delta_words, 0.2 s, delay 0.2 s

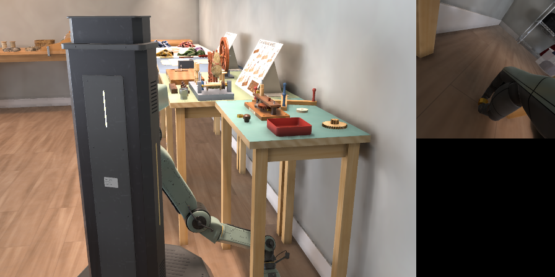R 272 1175 1436, 0 100 0, 16 0 -99, 0, tips 20 41 149, 22 67 150, 8 53 78, -13 50 69. Base. Camera 1216, 0 29 96, 100 1 0

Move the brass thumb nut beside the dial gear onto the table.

R left 15 up 40 away 43 ccw 8t502511497i502489497m500500499r500501499 B500500500
